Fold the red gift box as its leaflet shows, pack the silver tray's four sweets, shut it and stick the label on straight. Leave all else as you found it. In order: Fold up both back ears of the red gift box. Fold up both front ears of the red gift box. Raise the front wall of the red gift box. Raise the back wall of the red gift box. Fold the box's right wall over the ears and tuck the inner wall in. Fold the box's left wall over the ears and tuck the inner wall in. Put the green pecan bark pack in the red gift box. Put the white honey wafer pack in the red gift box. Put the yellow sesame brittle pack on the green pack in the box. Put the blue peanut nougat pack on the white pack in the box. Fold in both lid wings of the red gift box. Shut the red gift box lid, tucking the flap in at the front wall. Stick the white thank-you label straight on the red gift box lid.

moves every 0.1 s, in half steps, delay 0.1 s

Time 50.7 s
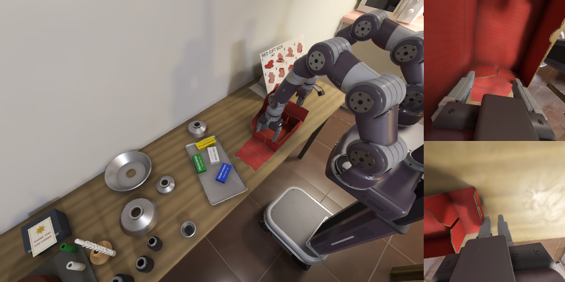C552 R629696470500600500570500572017e645576446 L568692411499600500573501432086e583573385

hold
hold
R500486504500498500540
R500472504500498500540
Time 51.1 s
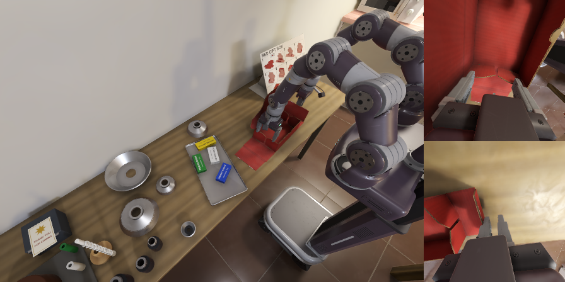C552 R629696470500600500570500572019e646575446 L568692411499600500573501432086e583573385

R486460488500500500540
R470458470502500500524
R462466467510500510500
R464476472518500520500
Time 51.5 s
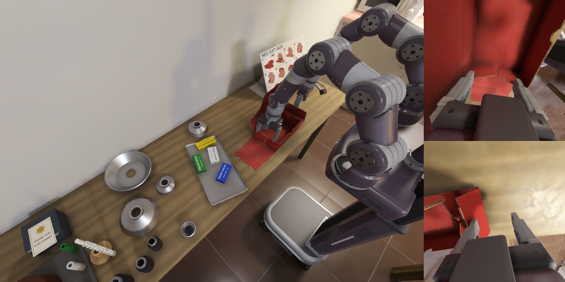C552 R625688466497600504570499572073e645568440 L568692411498600500573501432088e583572385

R466480476524500524500
R468480480526500524500
R472486482520500522500
R476494484516500520500
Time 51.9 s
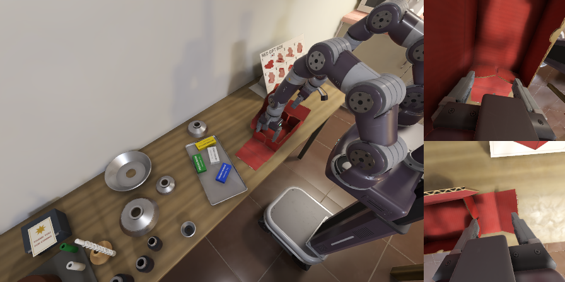C552 R619684461481596521570498572074e645564432 L568692411499600500573501432086e583573385

R476498484512498520500
R480498484512498518500
R484500486512500516500
R486500492516500514500
